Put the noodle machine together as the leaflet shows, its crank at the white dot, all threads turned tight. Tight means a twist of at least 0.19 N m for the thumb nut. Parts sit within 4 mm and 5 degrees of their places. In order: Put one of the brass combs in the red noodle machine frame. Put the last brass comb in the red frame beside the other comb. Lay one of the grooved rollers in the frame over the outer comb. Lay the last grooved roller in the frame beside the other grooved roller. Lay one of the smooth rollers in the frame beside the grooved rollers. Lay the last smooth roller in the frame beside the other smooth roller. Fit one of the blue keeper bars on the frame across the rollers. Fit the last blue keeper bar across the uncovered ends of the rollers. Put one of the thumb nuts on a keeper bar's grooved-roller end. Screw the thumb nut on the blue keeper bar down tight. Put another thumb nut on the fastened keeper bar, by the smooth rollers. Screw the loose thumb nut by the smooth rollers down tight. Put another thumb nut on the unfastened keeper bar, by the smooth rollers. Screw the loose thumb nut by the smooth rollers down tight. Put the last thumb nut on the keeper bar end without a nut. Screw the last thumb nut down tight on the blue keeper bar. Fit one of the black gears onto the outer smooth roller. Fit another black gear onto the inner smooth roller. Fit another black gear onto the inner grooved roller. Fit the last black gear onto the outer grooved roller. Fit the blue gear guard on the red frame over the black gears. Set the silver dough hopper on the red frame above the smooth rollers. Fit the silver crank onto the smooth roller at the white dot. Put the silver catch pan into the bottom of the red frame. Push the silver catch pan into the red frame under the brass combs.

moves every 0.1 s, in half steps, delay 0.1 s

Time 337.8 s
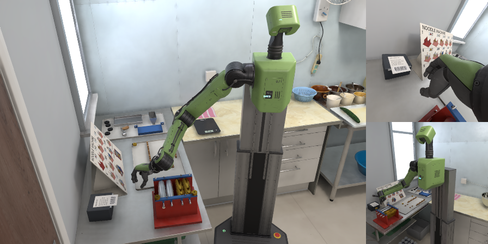C530 R435750538470595494425480562034t515522624i523571625m507571625r490540566e495683592

R475540611508472503500
R482536613510470499500
R489532614510468493500
R496528616512468489500
R502524616512468483500
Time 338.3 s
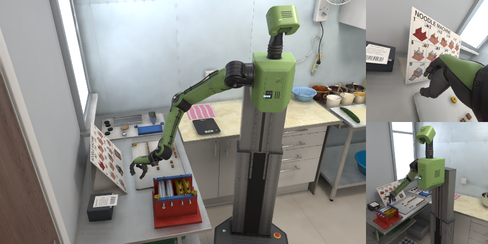C530 R430760569472596493410477537034t515522624i523571625m507571625r490540566e491668613

R509520615512470481500
R516518614512472475500
R520520610511474473500
R516520600509480475500
R510526573505486485500
